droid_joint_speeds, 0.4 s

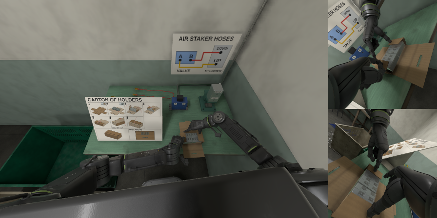R joints 5 40 -22 87 84 -63 -80, 403 -226 53, 3 12 -99, 18 98 12, 60, tips 13 -10 103, 13 88 104, 5 36 63, -8 34 56, -18 33 50. L joints 27 9 -89 91 -10 -60 64, 337 -127 40, 8 -5 -100, -83 55 -9, 0, tips 28 -66 79, 25 -93 102, 4 -34 54, -8 -32 49, -18 -32 46. Torso joints 880. Base. Camera 125 -11 739, 57 -7 -82, -12 -99 0

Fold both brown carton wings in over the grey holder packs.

[0.00, 0.00, 0.00, -0.01, 0.00, 0.00, -0.01, 0.26, -0.002, -0.002, -0.003, 0.000, 0.000, 0.000, 0.000, 0.000, 0.000, 0.000, 0.000, 0.000, 0.000, 0.000, 0.000, 0.00, 0.00, 0.00, 0.00, 0.00, 0.00, 0.00, 1.00, 0.000, 0.000, 0.000, 0.000, 0.000, 0.000, 0.000, 0.000, 0.000, 0.000, 0.000, 0.000, 0.000, 0.000, 0.000, 0.000, 0.000, 0.000, 0.000]
